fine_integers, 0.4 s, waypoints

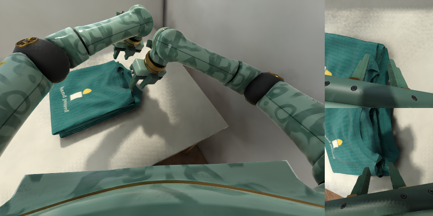R 465 80 906, 0 56 -83, 38 -77 -52, 39. L 634 159 906, 21 54 -81, 39 -81 -44, 40. Base. Camera 148 -3 1310, 46 -2 -89, -5 -100 0
46490,8014,90649,-25091,-4912,-1564,3907,63398,15947,90561,-25385,-4470,-4270,4038,0,0,0

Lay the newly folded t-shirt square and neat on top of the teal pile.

47744,9540,90310,-24955,-4802,-1585,4207,61203,15469,90145,-24928,-4247,-3651,4038,-1,2,0
